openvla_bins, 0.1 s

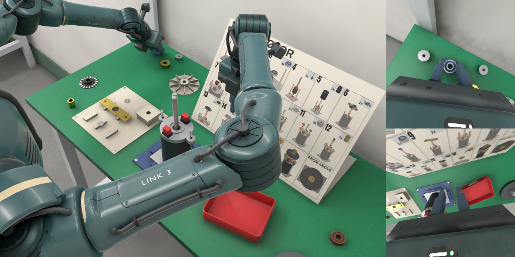R 109 -41 873, -1 69 72, 71 51 -49, 26. L -125 -276 1319, 30 20 93, 87 34 -36, 29. Base. Camera 1587, 0 -69 -73

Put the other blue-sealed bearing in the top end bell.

128 128 128 128 128 128 60 128 125 125 128 128 128 58 128 128 128
